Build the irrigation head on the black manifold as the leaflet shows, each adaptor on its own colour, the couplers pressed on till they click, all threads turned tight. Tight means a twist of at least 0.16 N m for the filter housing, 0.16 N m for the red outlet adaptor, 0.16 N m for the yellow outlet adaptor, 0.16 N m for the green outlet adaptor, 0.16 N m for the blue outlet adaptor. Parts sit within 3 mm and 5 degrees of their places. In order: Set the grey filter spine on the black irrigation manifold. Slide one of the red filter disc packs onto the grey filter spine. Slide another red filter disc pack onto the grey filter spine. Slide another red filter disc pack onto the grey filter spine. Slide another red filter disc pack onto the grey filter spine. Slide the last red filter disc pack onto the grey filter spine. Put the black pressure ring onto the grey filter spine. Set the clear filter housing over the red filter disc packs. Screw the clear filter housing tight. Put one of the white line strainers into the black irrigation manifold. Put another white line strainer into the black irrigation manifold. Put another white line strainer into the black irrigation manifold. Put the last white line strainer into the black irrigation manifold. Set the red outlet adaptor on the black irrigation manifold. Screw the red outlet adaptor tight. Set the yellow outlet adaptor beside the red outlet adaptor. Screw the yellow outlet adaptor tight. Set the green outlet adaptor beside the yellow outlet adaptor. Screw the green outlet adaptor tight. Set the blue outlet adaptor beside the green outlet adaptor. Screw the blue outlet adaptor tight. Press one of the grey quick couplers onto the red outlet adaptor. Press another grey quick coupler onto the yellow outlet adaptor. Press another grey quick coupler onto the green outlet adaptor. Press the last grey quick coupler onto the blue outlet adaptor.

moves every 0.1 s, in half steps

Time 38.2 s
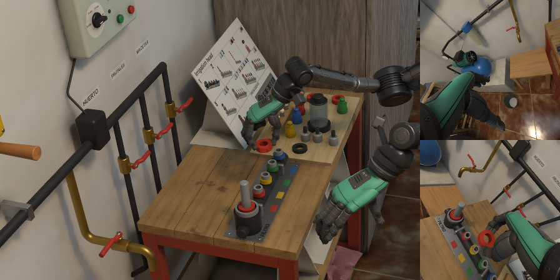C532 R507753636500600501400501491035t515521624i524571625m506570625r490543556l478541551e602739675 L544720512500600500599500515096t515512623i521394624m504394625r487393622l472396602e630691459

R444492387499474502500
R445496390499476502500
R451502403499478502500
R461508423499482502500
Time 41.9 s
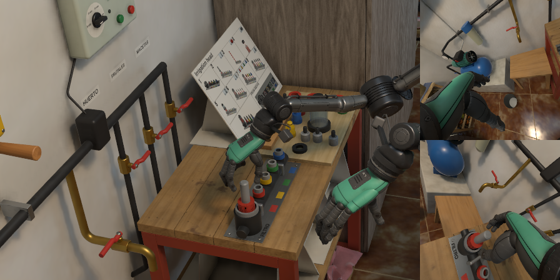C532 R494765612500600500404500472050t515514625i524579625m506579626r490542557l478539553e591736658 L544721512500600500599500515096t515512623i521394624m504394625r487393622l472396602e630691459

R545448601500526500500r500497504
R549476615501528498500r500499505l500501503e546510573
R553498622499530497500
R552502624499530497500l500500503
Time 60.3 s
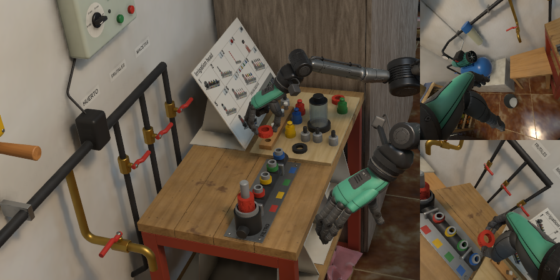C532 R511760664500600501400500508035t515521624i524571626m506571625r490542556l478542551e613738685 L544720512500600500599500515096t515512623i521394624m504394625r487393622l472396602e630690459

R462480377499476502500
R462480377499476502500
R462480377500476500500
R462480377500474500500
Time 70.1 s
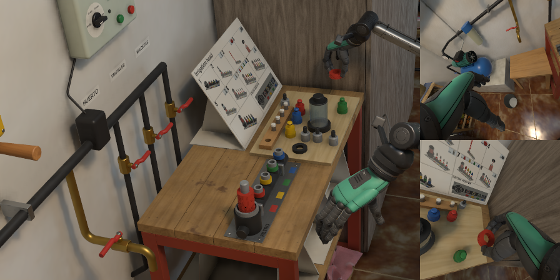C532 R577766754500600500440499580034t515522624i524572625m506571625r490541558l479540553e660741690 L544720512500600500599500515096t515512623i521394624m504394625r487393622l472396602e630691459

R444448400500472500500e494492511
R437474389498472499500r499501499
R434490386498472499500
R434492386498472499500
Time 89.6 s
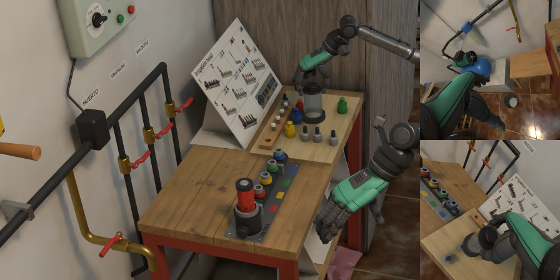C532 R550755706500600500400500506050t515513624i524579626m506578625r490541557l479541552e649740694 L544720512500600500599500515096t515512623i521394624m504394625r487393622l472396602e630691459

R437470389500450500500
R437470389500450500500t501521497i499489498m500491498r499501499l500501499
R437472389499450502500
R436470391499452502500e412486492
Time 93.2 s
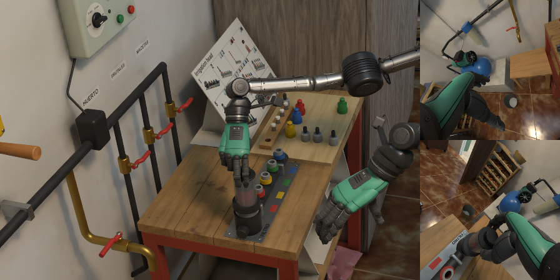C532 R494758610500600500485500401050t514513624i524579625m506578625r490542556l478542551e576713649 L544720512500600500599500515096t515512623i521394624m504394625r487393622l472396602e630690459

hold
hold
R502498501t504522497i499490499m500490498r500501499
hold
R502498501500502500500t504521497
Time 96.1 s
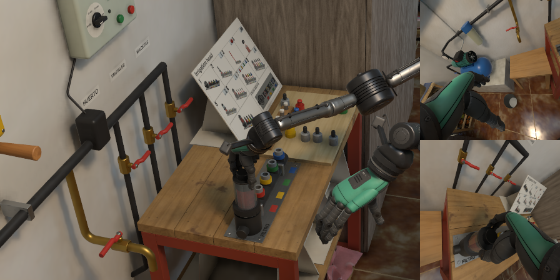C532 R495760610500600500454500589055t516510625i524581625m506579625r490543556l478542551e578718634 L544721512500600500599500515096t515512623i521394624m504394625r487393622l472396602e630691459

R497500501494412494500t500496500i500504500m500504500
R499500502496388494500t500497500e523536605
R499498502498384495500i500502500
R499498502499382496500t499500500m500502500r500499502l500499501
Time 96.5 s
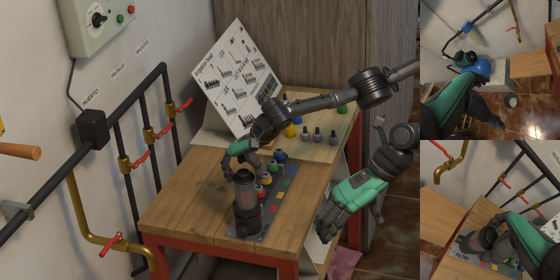C532 R494760610505600498412505547061t516507625i524585625m506583625r490543556l478542551e581725652 L544720512500600500599500515096t515512623i521394624m504394625r487393622l472396602e630690459

R500498500499382497500t499501500r500498506l501498505
R500498500499384502500r500499505l500498504
R497496501499384504500r500499503l501498504
R499498502498384506500r500500502l501498503
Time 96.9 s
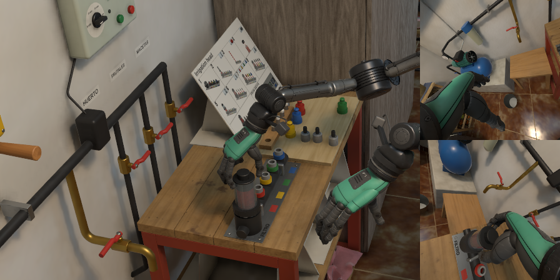C532 R494760610507600504410508457062t516508625i524585625m506585625r490541561l478539555e583724662 L544720512500600500599500515096t515512623i521394624m504394625r487393622l472396602e630690459

R499496504495386507500r500500502
R499498502494394506500r500500502l500500502
R497498501492404504500r500500502
R500500500493420502500r500500502
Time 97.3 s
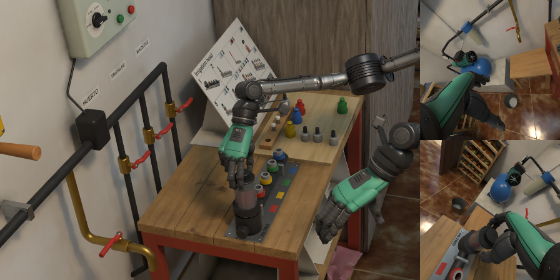C532 R494760611501600503465503406062t516508625i524585625m506585625r490541563l479538558e578717656 L544720512500600500599500515096t515512623i521394624m504394625r487393622l472396602e630690459

R503498499495452502500r500500502l500501501
R503498499499482502500
hold
Rl501500501
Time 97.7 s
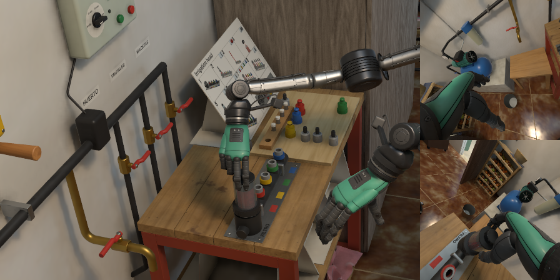C532 R494760610500600500486500401062t516508625i524585625m506585625r490541565l478539559e575711651 L544720512500600500599500515096t515512623i521394624m504394625r487393622l472396602e630691459

Rt499502500i500497500m500497500
R496500499500504500500t499508500i500491500m500491500
R496500499500508500500t500511500i500489500m500489500
R498500499500512500500t500499500i499500500m500501500
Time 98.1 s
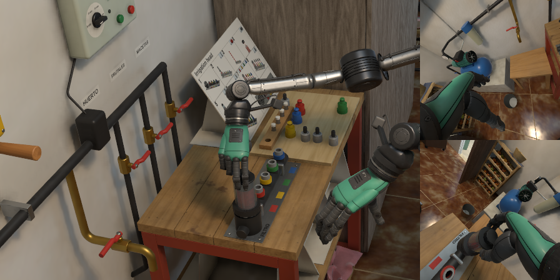C532 R494760610500600500483500401052t515512625i525580626m506580625r490541566l479539560e575712651 L544721512500600500599500515096t515512623i521394624m504394625r487393622l472396602e630690459

R499500504500524500500t501503500i499500500m500501500r500500499l500500499
R499500504498554499500t501510499i499497500m500498499r500500497l500500497
R501500503498580499500t501514498i499493499m500494498e540556569
R504500499496598499500r500500497l501500497
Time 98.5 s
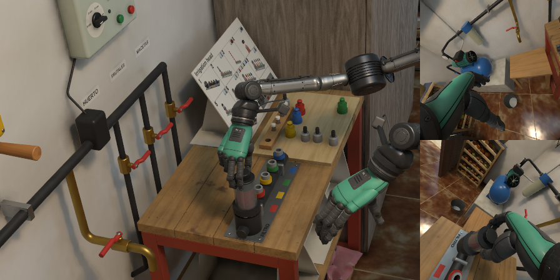C532 R494760610500600501458501409052t515514625i524582626m506581625r490541564l479539558e580720660 L544721512500600500599500515096t515512623i521394624m504394625r487393622l472396602e630691459

R503500499496606499500t501515498i499488499m500490499r500500497l501501498
R503500497496610499500l501501498
R503500497498614499500i499489499r500500497l500500498
R503502497498616499500l500500498
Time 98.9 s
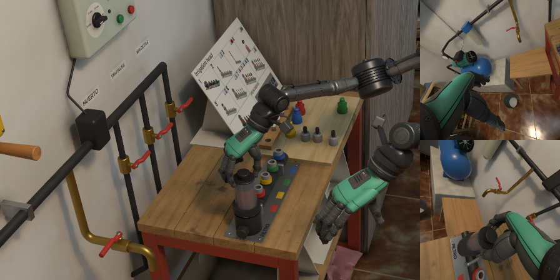C532 R494760610501600500404501473050t514514624i524580626m507580625r490541560l479540555e585726664 L544720512500600500599500515096t515512623i521394624m504394625r487393622l472396602e630691459

R503502497498616499500
R501502496498616499500t504516498r500501497l500501498
R501502496499618497500
R501502496499616497500
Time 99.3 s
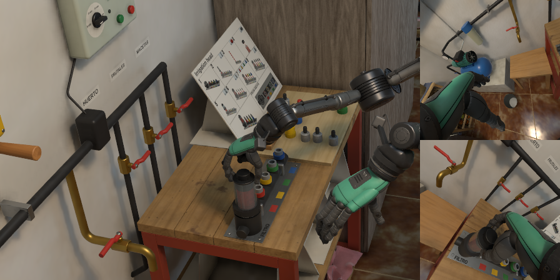C532 R494760610499600499415500553050t514514624i524580625m506579625r490541557l479541552e582727650 L544720512500600500599500515096t515512623i521394624m504394625r487393622l472396602e630691459

R501502496499612496500e467442387
R501502496501588496500i499491499m500493498r500501499l500501499e472430410
R501502496501548498500
R501502498501516498500
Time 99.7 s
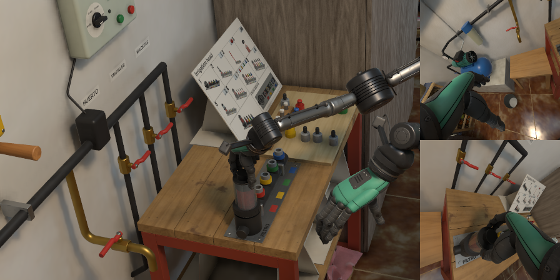C532 R494760610499600500459500591050t514513624i524579625m506579625r490542556l478541551e577717633 L544720512500600500599500515096t515512623i521394624m504394625r487393622l472396602e630691459

hold
hold
hold
R499500497499496497500t502509499i499495499m500496499
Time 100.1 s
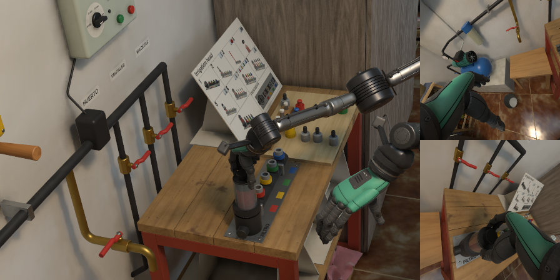C532 R495760610499600500460500592051t514513624i524579625m506579625r490542556l478542551e577716632 L544720512500600500599500515096t515512623i521394624m504394625r487393622l472396602e630691459

R499500497499492497500t500501500i500499500m500499500e498498512
R501502498498488499500t500499500i500501500m500501500
R501500498499476497500t500499500i500502500m500502500e501508534
R499500497498442495500t500498500i500502500m500502500
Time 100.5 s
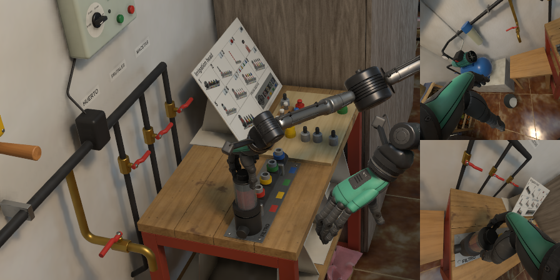C532 R494760610500600499448501585055t514512624i524582625m506581625r490542556l478542551e577717636 L544720512500600500599500515096t515512623i521394624m504394625r487393622l472396602e630691459

R498500499496406494500t500497500i500502500m500502500
R499502502494388492500t500496500i500503500m500503500
R501498503498384493500m501503500
R499498502499384496500
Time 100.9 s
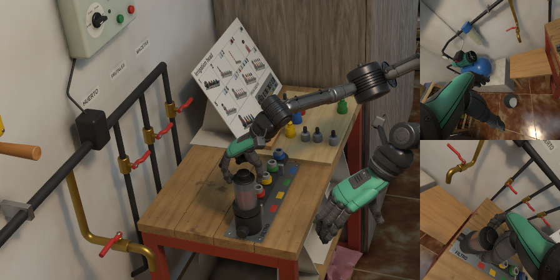C532 R494760610507600499403507524062t513508624i524585625m506584625r490542556l478542551e581723654 L544720512500600500599500515096t515512623i521394624m504394625r487393622l472396602e630691459

R498498499501384498500t501500500m500501500r500498503l500499501
R497498501499384502500r500498506l501498505
R497496501499384504500t501501500l500499504
R499498504496386505500l500499503
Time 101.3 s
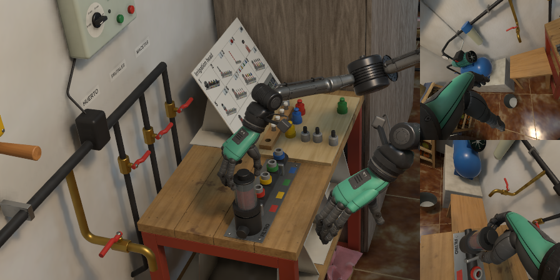C532 R494760610506600505417507444062t514508624i524585625m506585625r490540561l478540555e583722663 L544720512500600500599500515096t515512623i521394624m504394625r487393622l472396602e630691459

R497498501496390505500r500500502l500500502
R498498499494400506500r500500502
R498498499492412504500r500500502l500500502
R499498502495424502500r500500502
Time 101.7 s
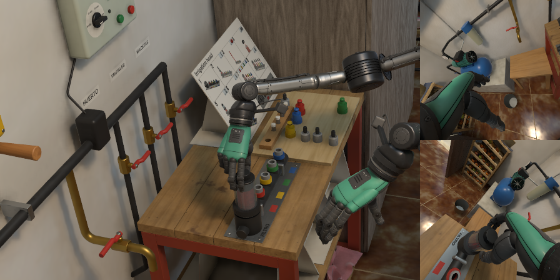C532 R494760610501600501471502404061t514509624i524585625m506585625r490540564l478540557e578716657 L544720512500600500599500515096t515512623i521394624m504394625r487393622l472396602e630691459

R500498500497452503500r500500502l500500502
R503498499497480501500r500500502
R502500501
Rl501499501
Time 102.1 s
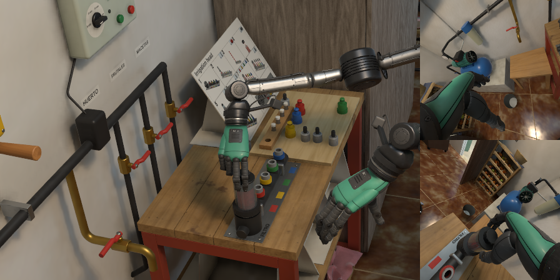C532 R494760610500600500486500401061t514509624i524585625m506585625r490540566l478540559e575710650 L544720512500600500599500515096t515512623i521394624m504394625r487393622l472396602e630691459

hold
Rt501503500i500497500m500497500
R500500500500504500500t501508500i500491500m500492500
R499500502500508500500t501501500i500499500m500499500
R501500503500512500500t500506500i500498500m500498500r500500499l500500499e507510523
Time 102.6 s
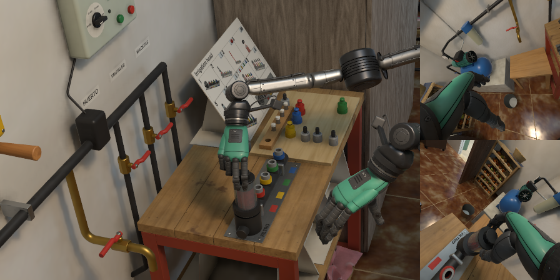C532 R494760610500600500483500401054t515512624i524581625m506580625r490540566l479539559e575711651 L544721512500600500599500515096t515512623i521394624m504394625r487393622l472396602e630691459

R501500503500522500500t501511499i499495500m500497500r500500497l500500498
R501500503500550500500t501516498i499492499m500493499l501500497
R502500501498578499500i499492499r500500497
R503500499496594499500t501516498i499490499m500492498r500500497l501501497e542552557
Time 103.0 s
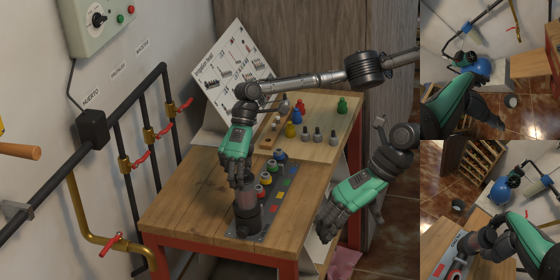C532 R494760610500600501452501412051t515515624i524581625m506580625r491540563l479539557e580718662 L544721512500600500599500515096t515512623i521394624m504394625r487393622l472396602e630691459

R503500499496602499500
R503500499496606499500i499490499r500500497l500500498
R503500497498612499500m500492499r500500497l500500498
R501500496498614499500
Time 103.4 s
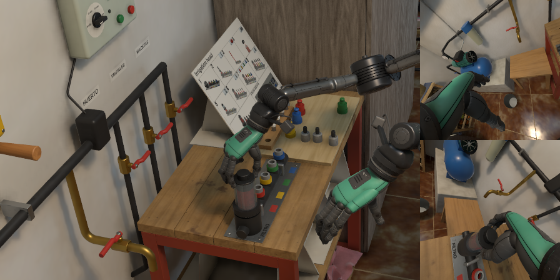C532 R494760610500600500405500469051t514515624i524581625m506580625r491540560l479539554e585724666 L544720512500600500599500515096t515512623i521394624m504394625r487393622l472396602e630691459

R501500496498616499500
R501502498498618499500t504516498r499501498l500501498
R501502498499618497500
R499502496499616497500
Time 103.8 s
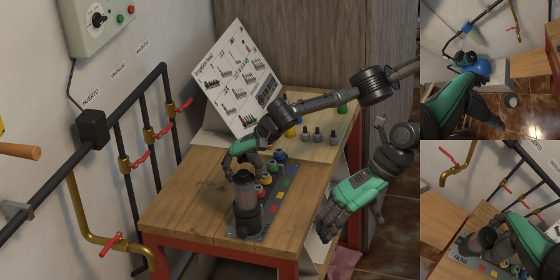C532 R494760610500600499413500549051t514514624i524580625m506579625r490540557l479540552e582726652 L544720512500600500599500515096t515512623i521394624m504394625r487393622l472396602e630691459

R499502496501612498500e468450385
R501502496501596498500r500502499l500501499e471434401
R501502498501558498500
hold
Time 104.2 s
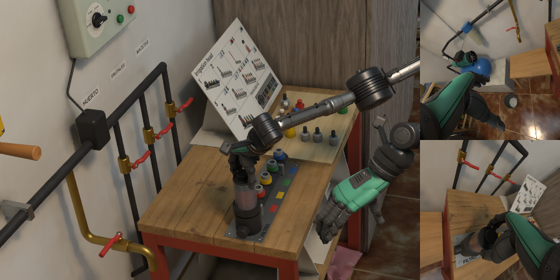C532 R494760610499600500459500591050t513514624i524580625m506579625r490542556l478541551e577716634 L544720512500600500599500515096t515512623i521394624m504394625r487393622l472396602e630691459

R501500498
hold
R500500500500500500500
hold
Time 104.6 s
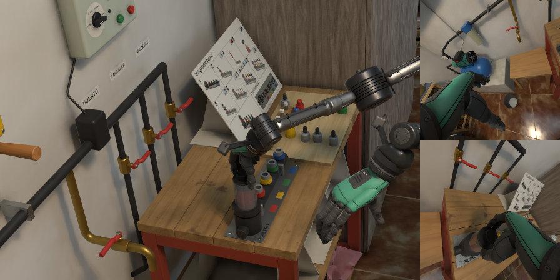C532 R494760610499600500461500592051t514514624i524580625m506579625r490542556l478542551e577716633 L544720512500600500599500515096t515512623i521394624m504394625r487393622l472396602e630691459

Rt505517498r500501500
hold
Rt504513499i499494500m500495499
R498500499499496497500t501504500i500498500m500498500
